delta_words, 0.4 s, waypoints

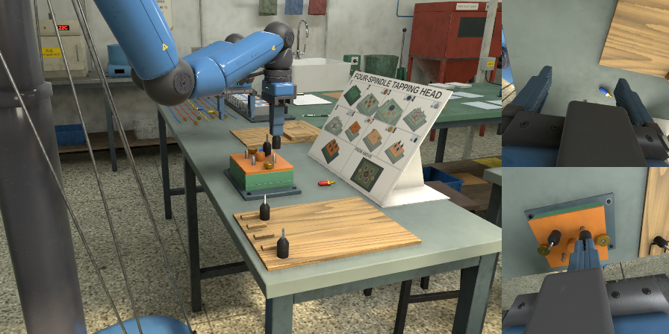R 64 263 1035, 0 100 0, 31 0 -95, 3. L -49 300 1389, 0 100 -1, 94 0 33, 94. Base. Camera 415, 0 33 94, 100 0 0

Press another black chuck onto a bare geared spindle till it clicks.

R left 4 down 13 away 3 tipaway 0 close 3 L right 1 tipaway 0 B500500500
